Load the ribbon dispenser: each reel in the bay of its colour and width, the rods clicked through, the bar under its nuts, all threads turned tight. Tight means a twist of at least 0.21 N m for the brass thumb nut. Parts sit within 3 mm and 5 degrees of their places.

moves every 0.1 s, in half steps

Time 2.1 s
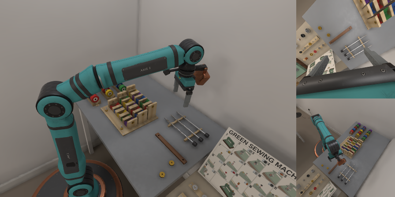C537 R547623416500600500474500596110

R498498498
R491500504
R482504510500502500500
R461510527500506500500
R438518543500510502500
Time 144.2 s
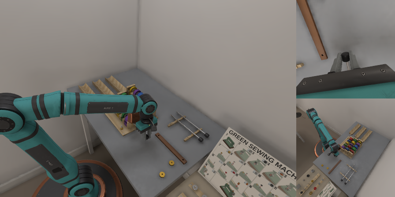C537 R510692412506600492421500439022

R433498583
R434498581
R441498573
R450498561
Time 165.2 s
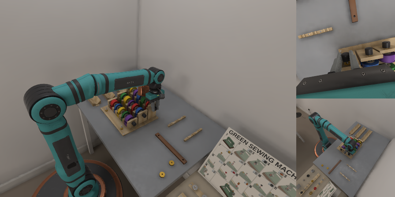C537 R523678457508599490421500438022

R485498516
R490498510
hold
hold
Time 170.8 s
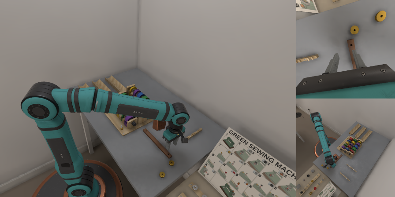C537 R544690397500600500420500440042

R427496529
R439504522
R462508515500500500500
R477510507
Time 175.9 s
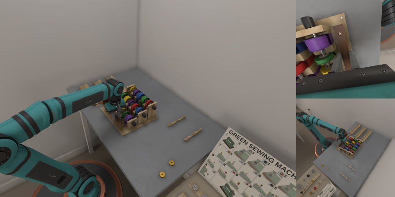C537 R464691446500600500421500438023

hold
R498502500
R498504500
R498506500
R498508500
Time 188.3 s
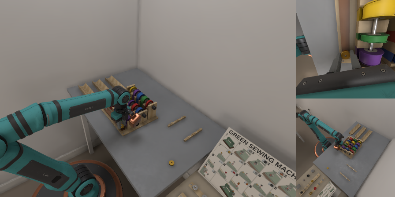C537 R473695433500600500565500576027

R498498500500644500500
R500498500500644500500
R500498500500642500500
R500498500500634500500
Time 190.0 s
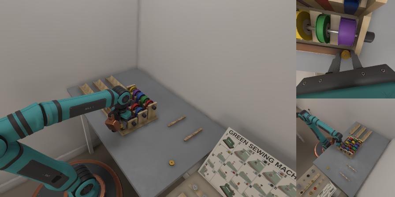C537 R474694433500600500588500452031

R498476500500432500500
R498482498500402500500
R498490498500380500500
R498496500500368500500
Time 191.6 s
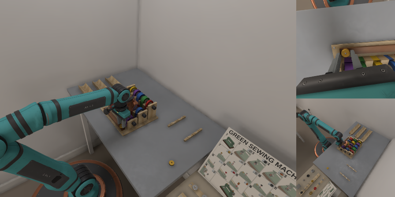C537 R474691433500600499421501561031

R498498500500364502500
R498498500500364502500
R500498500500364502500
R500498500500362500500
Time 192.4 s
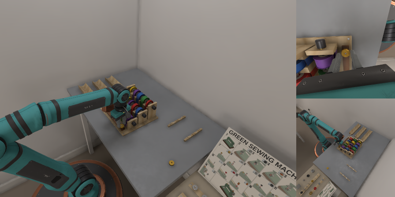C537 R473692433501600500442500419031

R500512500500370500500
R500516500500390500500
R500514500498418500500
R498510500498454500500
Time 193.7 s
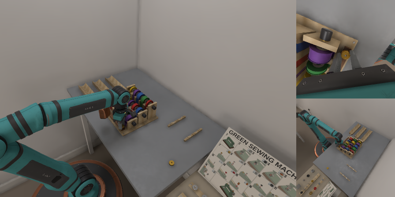C537 R474695433500600500464500407027

R498498500500640500500
R498498500500642500500
R498498500500644500500
R498498500500644500500
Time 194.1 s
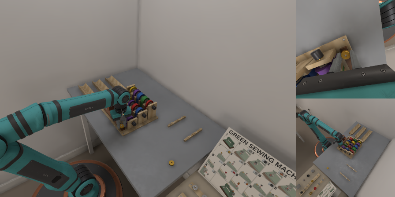C537 R473695433500600500407500463027

R498498500500644500500
R498500500500644500500
R498500500500644500500
R498500500500642500500
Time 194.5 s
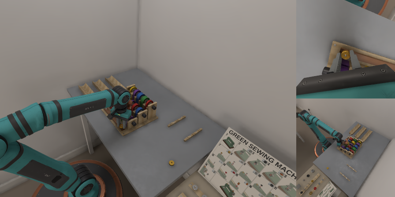C537 R473695433500600499410500545027

R498500500500642500500
R498500500500644498500
R500500500500644498500
R500500500500644500500
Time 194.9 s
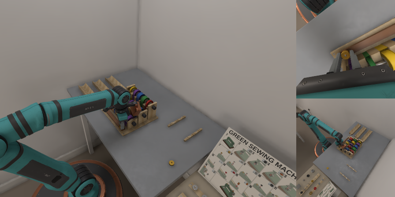C537 R473695433500600500473500596027

R500500500500644500500
R500500500500642500500
R500500500500642498500
R500500500500644500500
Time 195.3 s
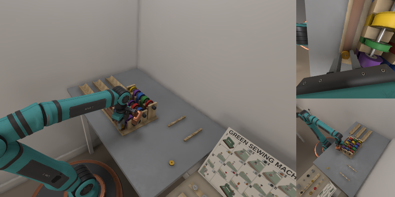C537 R473695433499600500553500585027

R498500500500644500500
R498500500500644500500
R498500500498642500500
R500500500500640500500
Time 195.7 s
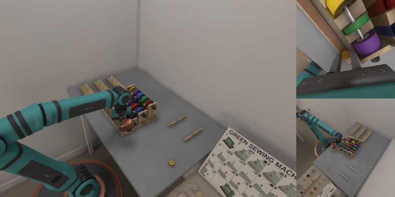C537 R473695433500600500599500517027

R500500500500632500500
R500500500500610500500
R498500500500570500500
hold
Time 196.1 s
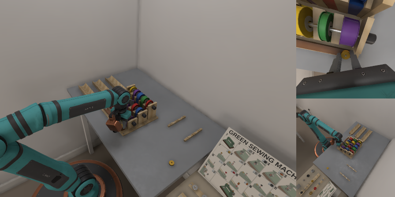C537 R473695433500600500588500453027

hold
hold
hold
R498500500500500500510
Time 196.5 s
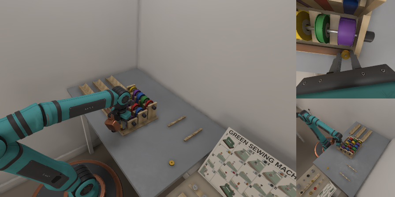C537 R473695433500600500586500449027

R498500500500500500504
R500498500
R500486500500482500500
R500474500500458500500
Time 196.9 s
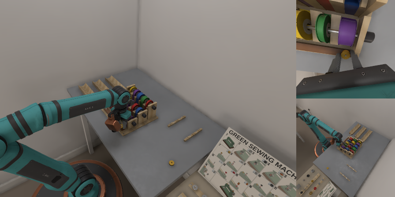C537 R474694433500600500588500453031

R498474500500422500500
R498484500500392500500
R498492500500374500500
R500496500500366500500
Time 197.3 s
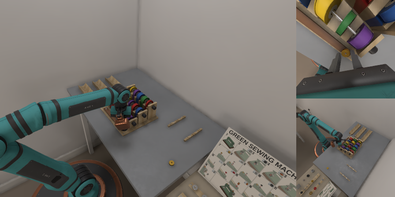C537 R473691433499600500599500512031

R500498498500364500500
R498498498500362498500
R498498498500362498500
R498498500500362498500
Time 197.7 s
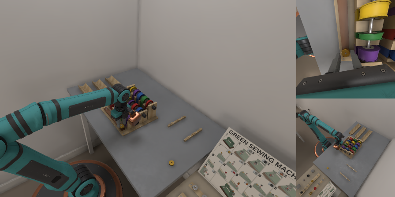C537 R473691433500600500568500574031

R500500500500362500500
R500500500500362500500
R498498500500362500500
R498498500500362500500
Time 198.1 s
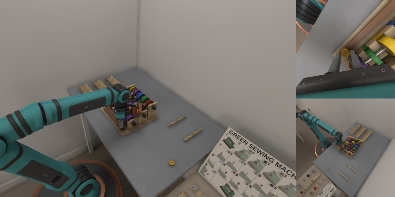C537 R473691433500600499484501599031

R498498500500362500500
R500498500500362500500
R500498498500364502500
R500498498500364502500
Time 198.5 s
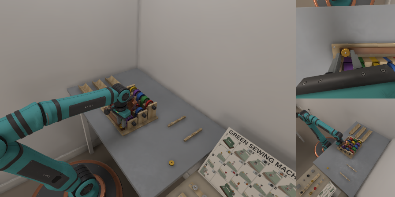C537 R474691433500600499418501557031

R498500500500364502500
R498500500502362500500
R498498500502362500500
R500498500500362500500
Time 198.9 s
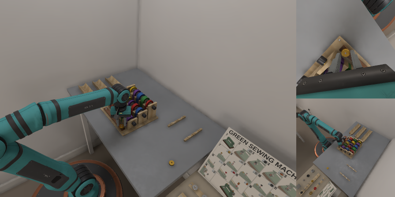C537 R473691433500600500401500490031

R500498500500362500500
R500500500498362500500
R498504500500362500500
R498508500500362500500
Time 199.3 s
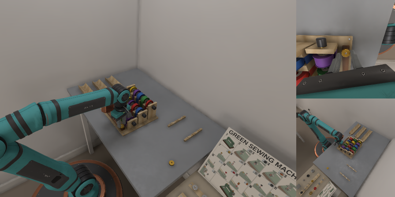C537 R474692433500600500447500415031

R498514500500376500500
R500516500498398500500
R500514500498430500500
R500508500500462500490
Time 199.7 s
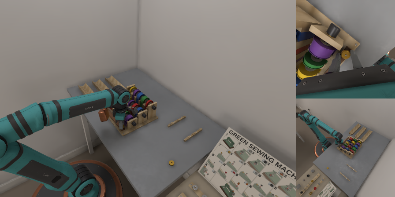C537 R474694433500600500500500400031

hold
R498500500
hold
hold
R498500500500524500490
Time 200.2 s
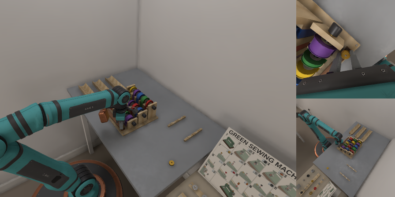C537 R474694433500600500503500400026

R498500500500560500500
R498500500500598500500
R498500500500624500500
R498500500500636500500
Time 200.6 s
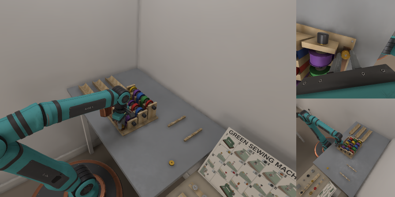C537 R474694433500600500450500414026

R498500500500642500500
R498500500500642500500
R498500500502644500500
R498500500502644500500
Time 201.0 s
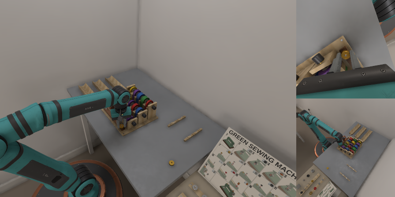C537 R473694433500600500402500479026

R498500502502644500500
R498500502500644500500
R498500502500642500500
R498500502500642500500
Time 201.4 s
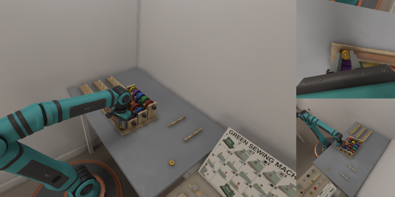C537 R473694433499600499419500559026

R500500502500644498500
R500500502500644498500
R500500500500644498500
R500500500500644498500
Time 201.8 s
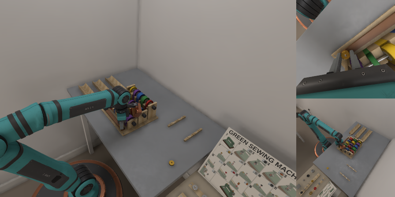C537 R473695433499600500489500599026

R500500500500644498500
R500500500500642498500
R500500500500642500500
R500500500500644500500
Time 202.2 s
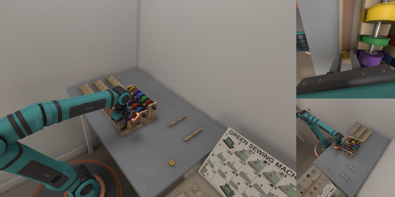C537 R473695433500600500567500575026

R500502500500644500500
R500502500500644500500
R500502500500642500500
R500502500500638500500
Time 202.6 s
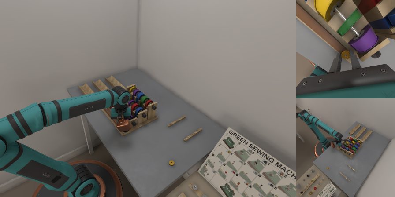C537 R473695433500600501600500500026

R500502500498630500500
R500502500500598500500
R498502500500558500500
hold
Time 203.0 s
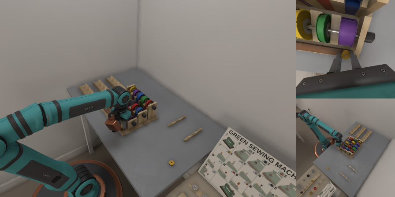C537 R474695433500600500586500450026

hold
hold
hold
R498500498500500500510
R498500498500498500505
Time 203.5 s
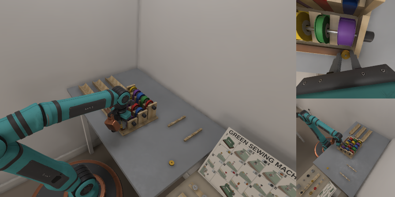C537 R474695433500600500586500448032

hold
hold
R500496500500494500500
R500484500500476500500
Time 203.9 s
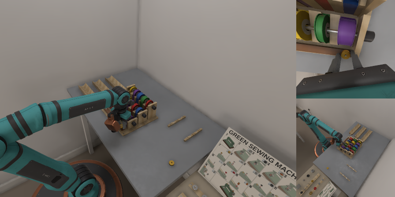C537 R473695433500600500586500449031

R500474500500448500500
R498476500500414500500
R498486500500386500500
R498494500500370500500
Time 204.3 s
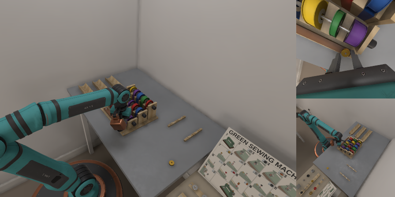C537 R473692433500600501599500489031

R498498500500364500500
R498498500500362500500
R500498500500362498500
R500498500500362498500
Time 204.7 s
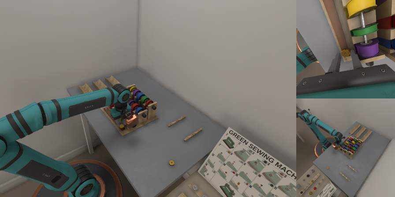C537 R473691433499600500577501564031

R500498500500362498500
R498498498500362500500
R498500498500362500500
R498500498500364500500
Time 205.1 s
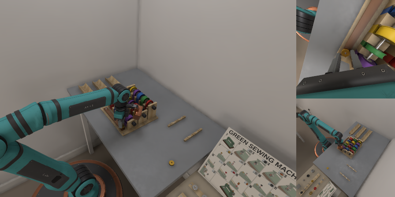C537 R473691433500600499508501600031

R500500500500364500500
R500498500500362500500
R500498500500362500500
R498498500500362500500
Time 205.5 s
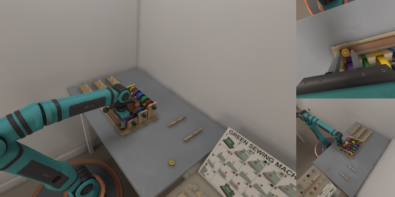C537 R474691433500600499434501575031

R498498500500362502500
R498498500500362502500
R500498500500362502500
R500498500500364500500
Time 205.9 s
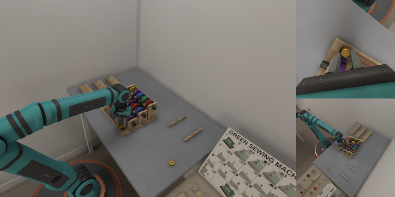C537 R473691433500600500400500504031

R500498500500364500500
R498498500500362500500
R498500500500362500500
R498506498500362500500
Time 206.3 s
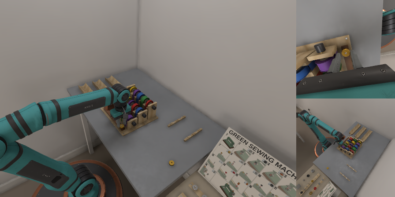C537 R474691433501600500421500438031

R500512498500366500500
R500516500500382500500
R500516500498406500500
R498512500498440500500
